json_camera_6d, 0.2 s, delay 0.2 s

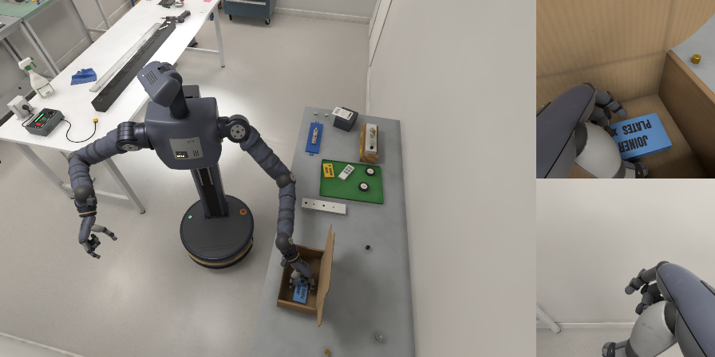R -640 269 1129, 56 70 44, -48 71 -52, 47, tips 15 4 124, 15 89 126, 6 43 75, -10 40 66, -21 39 60. L 140 465 1211, -13 93 35, -98 -18 12, 44, tips 14 -6 124, 16 -86 126, 6 -44 66, -10 -41 58, -22 -41 53. Base. Camera 2126, 1 -59 -81
{"right": {"position": [-0.640, 0.269, 1.129], "rotation": [0.677, -0.082, -0.731, -0.477, 0.707, -0.521], "gripper": 0.047, "thumb": [0.015, 0.004, 0.124], "index": [0.015, 0.089, 0.126], "middle": [0.006, 0.043, 0.075], "ring": [-0.010, 0.040, 0.066], "little": [-0.021, 0.039, 0.060]}, "left": {"position": [0.140, 0.465, 1.211], "rotation": [-0.174, 0.327, -0.929, -0.977, -0.179, 0.119], "gripper": 0.044, "thumb": [0.014, -0.006, 0.124], "index": [0.016, -0.086, 0.126], "middle": [0.006, -0.044, 0.066], "ring": [-0.010, -0.041, 0.058], "little": [-0.022, -0.041, 0.053]}, "base": [0.000, 0.000, 0.000]}

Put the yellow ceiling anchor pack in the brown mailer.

{"right": {"position": [-0.641, 0.269, 1.129], "rotation": [0.678, -0.082, -0.731, -0.477, 0.707, -0.522], "gripper": 0.047, "thumb": [0.015, 0.004, 0.124], "index": [0.015, 0.089, 0.126], "middle": [0.006, 0.043, 0.075], "ring": [-0.010, 0.041, 0.066], "little": [-0.021, 0.039, 0.060]}, "left": {"position": [0.142, 0.408, 1.182], "rotation": [-0.181, 0.325, -0.928, -0.975, -0.185, 0.126], "gripper": 0.045, "thumb": [0.015, -0.005, 0.124], "index": [0.016, -0.087, 0.126], "middle": [0.006, -0.044, 0.073], "ring": [-0.010, -0.040, 0.063], "little": [-0.021, -0.039, 0.058]}, "base": [0.000, 0.000, 0.000]}
